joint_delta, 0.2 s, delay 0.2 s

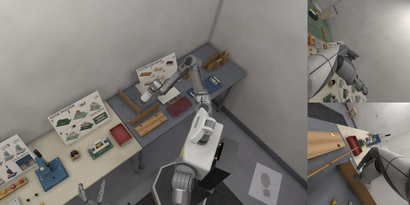R joints 80 79 -124 112 51 8 -8, 595 -330 137, 40 1 -91, 16 98 8, 7, tips 16 34 134, 17 67 135, 7 47 80, -11 44 71. L joints -21 56 29 134 64 -18 103, 508 451 488, 57 -81 17, -82 -57 2, 104, tips 9 10 133, 25 -112 135, 7 -113 135, -11 -113 131. Torso joints 806. Base. Camera 141 593 1735, 19 -51 -84, -91 -41 4

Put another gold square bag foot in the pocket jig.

R462449455348504603525501t500500500i500501500m500500500r500500499 L499500501500501501499500 B500500500
